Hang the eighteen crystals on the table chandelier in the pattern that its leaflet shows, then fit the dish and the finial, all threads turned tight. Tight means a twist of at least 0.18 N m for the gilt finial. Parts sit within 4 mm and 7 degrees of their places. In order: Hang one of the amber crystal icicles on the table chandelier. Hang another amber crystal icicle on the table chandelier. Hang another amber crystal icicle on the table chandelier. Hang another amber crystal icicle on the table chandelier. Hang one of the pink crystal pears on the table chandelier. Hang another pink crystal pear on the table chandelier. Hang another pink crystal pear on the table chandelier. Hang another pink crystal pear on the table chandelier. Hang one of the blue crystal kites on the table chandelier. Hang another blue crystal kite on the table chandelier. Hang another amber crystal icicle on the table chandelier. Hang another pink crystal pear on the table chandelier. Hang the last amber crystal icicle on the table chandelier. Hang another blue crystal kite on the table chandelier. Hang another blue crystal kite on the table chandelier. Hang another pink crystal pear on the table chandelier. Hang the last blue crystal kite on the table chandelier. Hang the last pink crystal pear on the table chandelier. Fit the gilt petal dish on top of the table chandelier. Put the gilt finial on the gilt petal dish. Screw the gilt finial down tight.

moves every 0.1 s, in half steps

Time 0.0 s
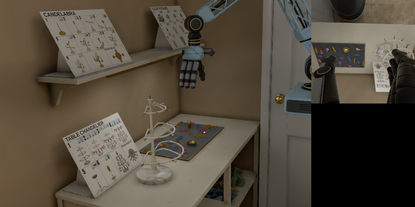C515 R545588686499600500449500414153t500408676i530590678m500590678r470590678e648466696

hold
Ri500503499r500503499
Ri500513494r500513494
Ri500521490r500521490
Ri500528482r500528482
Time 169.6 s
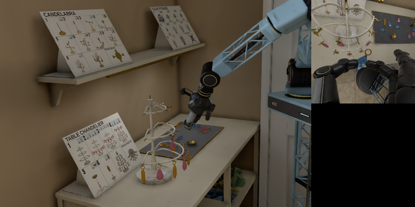C515 R534626628476586544559477577018t500476658i530595676m500517660r470594677e638500558

R449488434509530504500
R438494435509532504500
R428500433508534503500
R416504437508536503500
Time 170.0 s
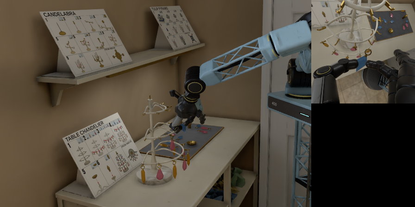C515 R522624614485583554576475560018t500476658i530595676m500517660r470594677e636523543

R406512442508536503500
R399520448508536503500
R398526458507534501500
R399530468507532501500
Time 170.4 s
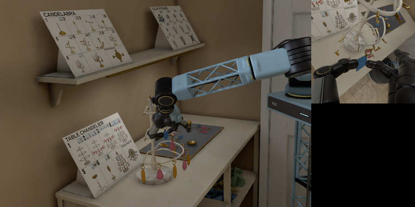C515 R502628604499579562589472537018t500476658i530595676m500517660r470594677e617545541

R403534477505530502500
R408538482504528500500
R416538489504524500500
R433534496503518501500
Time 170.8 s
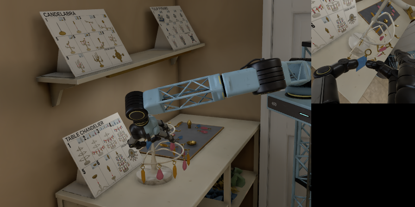C515 R485636600511575565594471517018t500475658i530595676m500517660r470594677e594562551

R453526499501512502500
R470514502501506502500
R481508503
R492502502498500501500m500492496
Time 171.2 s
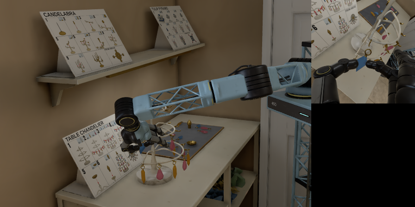C515 R479639599513575565595472513018t500476658i530595676m500517660r470594677e584568557

Rt500504498m500495497
Rt500503498i500502499m500496498r500502499
Ri500504498r500505498
Ri500506497r500506497
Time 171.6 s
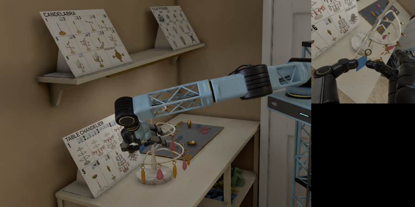C515 R479639599513575565595472513018t500476658i530597675m500517660r470597676e584567558

Rr500506497
R500500509
R503500519501500497500i500503499
R503502523503500496500
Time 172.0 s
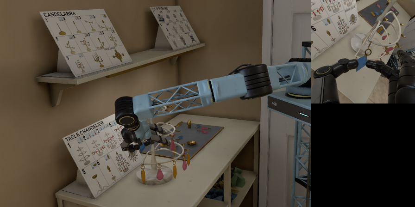C515 R480639602514575565595471513018t500476658i530602673m500517660r470601673e584567558

R503506519505500497500
R502508513507500496500
R503508510508500498500
R501510511508500498500
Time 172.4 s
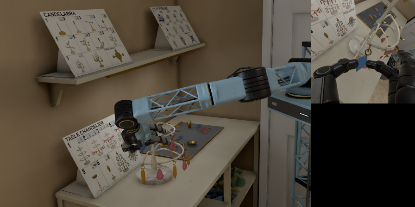C515 R480640605515571568594469511018t500476658i530603673m500517660r470601673e583570558

R502514508508502498500
R501514506506502499500
R501512506507502501500
R500508504
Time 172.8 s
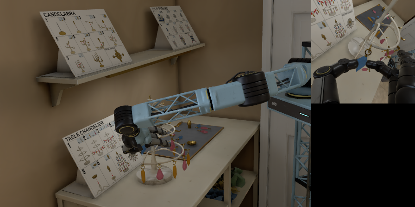C515 R480643606517568572594468509018t500476658i530603673m500517660r470601673e583574558

R500506504
hold
hold
hold
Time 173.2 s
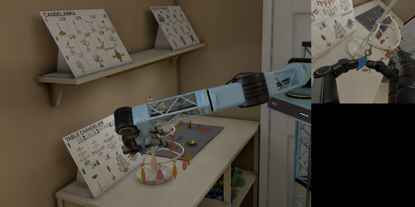C515 R480643607516568572594468508019t500476658i530603673m500517660r470601673e582575559

Rt500502499m500496498r500501499
Rt500501499m500498499
Rt500499500m500501500r500499500
Rr500500501
Rt500499500m500501500
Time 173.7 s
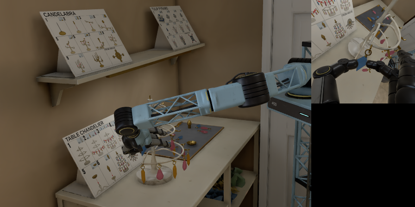C515 R480643606516568572594468509020t500475658i530603673m500518660r470602673e582575558

Rt500498500m500502500
Rt500497500m500503500r500499500
Rt500494500i500505497m500507500r500505497
Rt500492501i500513491m500511500r500512492
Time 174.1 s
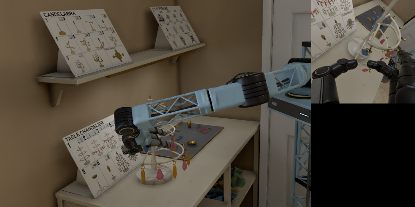C515 R480643607516568572594468509025t500472657i530603672m500521660r470602673e582575558

Ri500516489r500515490
Rt500496500i500515489r500514490
Rt500499500i500510492r500512491
Ri500507495r500509493
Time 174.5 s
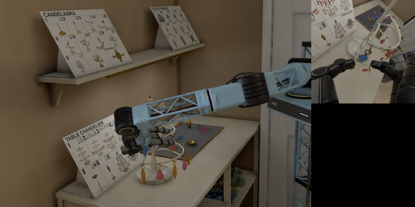C515 R480643607516568572594468509040t500467658i530620661m500530661r470619662e582575558

hold
Ri500503498r500502498
hold
hold
